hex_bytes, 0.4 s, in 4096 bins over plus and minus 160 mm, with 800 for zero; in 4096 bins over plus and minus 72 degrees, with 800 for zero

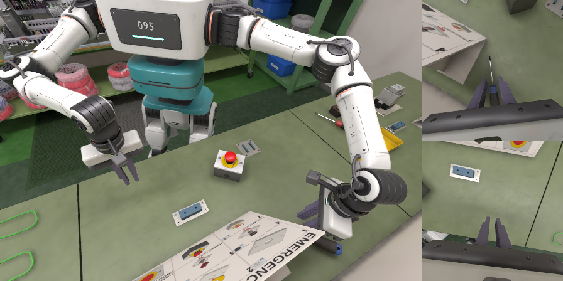R -229 517 285, 0 100 0, -87 -1 -49, 16. L 280 564 174, -13 99 6, 40 0 92, 32. Base. Camera 638, 2 76 65, 100 -3 0

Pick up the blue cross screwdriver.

800800800800800800E037A37DB8B87F07FB824C0E800800800
